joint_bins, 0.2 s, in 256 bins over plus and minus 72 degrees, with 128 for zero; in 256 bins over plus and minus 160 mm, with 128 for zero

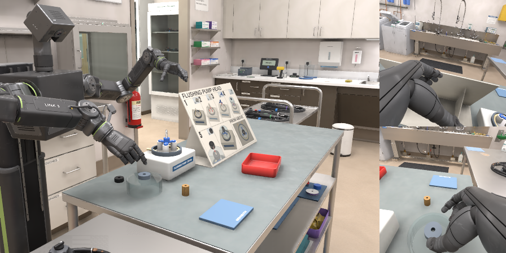R joints 115 68 -123 134 41 -55 126, 498 -193 1006, 29 51 -81, 87 -49 0, 33, tips 12 8 104, 13 70 105, 5 37 62, -8 34 55, -18 33 50. L joints 9 75 28 122 95 -63 59, 455 300 1200, 26 -75 -61, -96 -22 -14, 81, tips 13 10 103, 18 -89 104, 3 -89 105, -11 -90 102, -24 -88 86. Torso joints 703. Base. Camera 898 -1101 1345, -25 94 -24, 97 26 1

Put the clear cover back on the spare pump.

127 130 128 127 128 130 125 103 128 128 128 128 128 128 128 128 128 128 128 128 128 128 128 128 128 128 128 128 128 128 255 128 128 128 128 128 128 128 128 128 128 128 128 128 128 128 128 128 128 128
